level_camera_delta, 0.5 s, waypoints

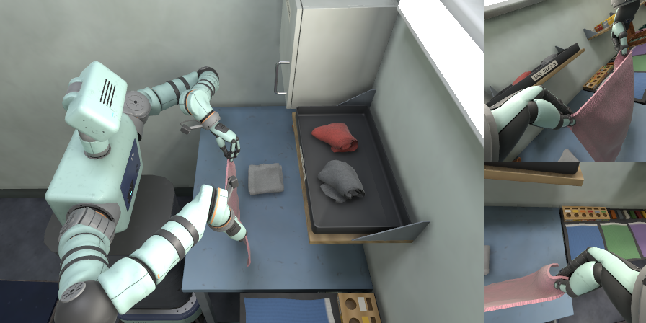R -46 777 418, -20 80 56, 64 54 -55, 0, tips 13 31 104, 18 40 105, 3 38 105. L -55 775 651, 12 93 -34, -92 24 33, 0, tips 13 -35 105, 18 -42 106, 2 -39 106. Base. Camera 1072, -2 77 63, 100 2 0

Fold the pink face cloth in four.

R516527500499505493500t503526488i498482491m502491494 L516527501500499499500t503470485i497519490m503510494 B500500500
